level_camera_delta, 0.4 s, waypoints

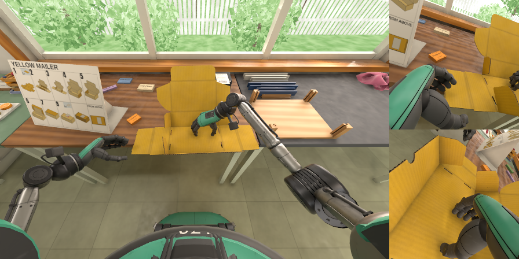R 47 503 369, -1 100 1, -100 -1 3, 62, tips 15 9 124, 20 86 125, 4 85 125, -13 86 122, -27 89 109. L -276 448 254, 78 59 21, 27 -1 -96, 63, tips 15 -8 124, 21 -85 125, 4 -86 125, -12 -86 122, -27 -88 109. Base. Head 0 45. Camera 1300, 0 79 62, 100 0 0

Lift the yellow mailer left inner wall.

R504515498498501498496t501503501i500500500m499499501r500500500l499501499 L468577482503491491501t500500500i500500500m500500500r500500500l500500500 B500500500
